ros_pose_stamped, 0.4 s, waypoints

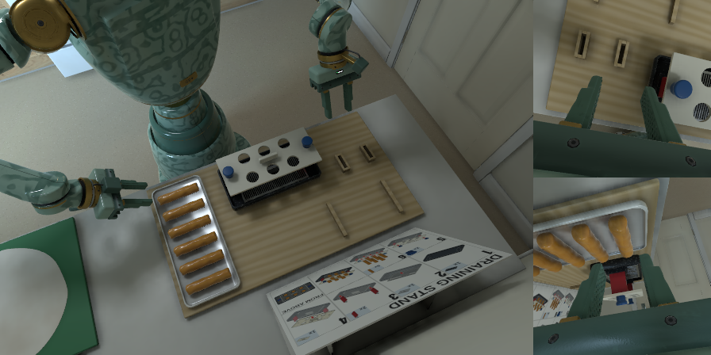R 354 -298 97, 24 68 -70, -94 33 0, 39. L 544 187 177, 42 -15 -89, -33 -94 0, 44. Base. Camera 843 -305 912, -34 28 -89, 68 73 -3
right_pose: {position: {x: 0.3540, y: -0.2979, z: 0.0970}, orientation: {x: -0.533, y: 0.751, z: 0.224, w: 0.318}}
right_gripper: {position: 0.0387}
left_pose: {position: {x: 0.5444, y: 0.1866, z: 0.1767}, orientation: {x: 0.959, y: -0.163, z: 0.228, w: 0.040}}
left_gripper: {position: 0.0443}
base: {forward: 0.0000, left: 0.0000, turn_left: 0.000}

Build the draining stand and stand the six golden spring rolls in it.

right_pose: {position: {x: 0.3539, y: -0.2980, z: 0.0969}, orientation: {x: -0.533, y: 0.751, z: 0.224, w: 0.318}}
left_pose: {position: {x: 0.5601, y: 0.2659, z: 0.1795}, orientation: {x: 0.959, y: -0.163, z: 0.229, w: 0.040}}
base: {forward: 0.0000, left: -0.0001, turn_left: 0.000}
